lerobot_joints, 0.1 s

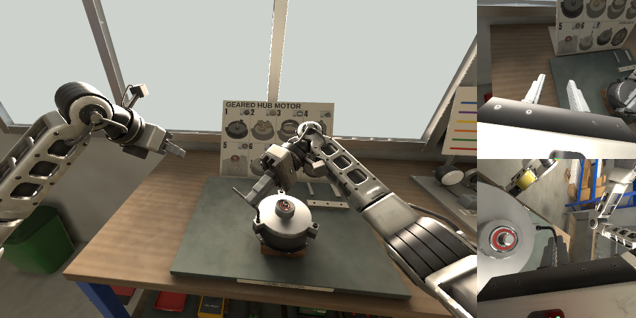R joints 64 8 -42 58 -73 110 -170, 446 8 150, -60 63 -49, -33 36 87, 4. L joints 53 45 -26 112 -122 88 18, 536 219 215, 65 -28 -71, -39 -92 0, 44. Torso joints 404. Base. Camera 130 9 441, 86 8 -51, 10 -100 0
{"right_j1.pos": 64.1, "right_j2.pos": 8.4, "right_j3.pos": -42.0, "right_j4.pos": 57.7, "right_j5.pos": -72.8, "right_j6.pos": 109.7, "right_j7.pos": -170.5, "right_grip.pos": 4, "left_j1.pos": 52.8, "left_j2.pos": 44.6, "left_j3.pos": -26.3, "left_j4.pos": 112.0, "left_j5.pos": -122.2, "left_j6.pos": 88.1, "left_j7.pos": 17.9, "left_grip.pos": 40, "t1.pos": 403.6, "forward.pos": 0.0, "left.pos": 0.0, "turn_left.pos": 0.0}

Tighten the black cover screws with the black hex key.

{"right_j1.pos": 60.2, "right_j2.pos": 12.7, "right_j3.pos": -40.2, "right_j4.pos": 66.7, "right_j5.pos": -73.5, "right_j6.pos": 103.1, "right_j7.pos": -163.7, "right_grip.pos": 0, "left_j1.pos": 52.7, "left_j2.pos": 44.6, "left_j3.pos": -26.3, "left_j4.pos": 112.0, "left_j5.pos": -122.2, "left_j6.pos": 88.0, "left_j7.pos": 17.9, "left_grip.pos": 40, "t1.pos": 403.6, "forward.pos": -0.2, "left.pos": 0.0, "turn_left.pos": 0.0}
